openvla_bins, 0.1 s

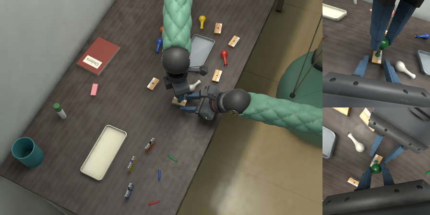R 61 -47 1344, 8 46 88, 30 83 -46, 27. L 90 -16 1381, -74 0 68, 37 -84 41, 41. Camera 2022, -8 -46 -88

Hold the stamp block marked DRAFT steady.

128 128 128 128 128 128 56 127 128 129 128 128 128 96
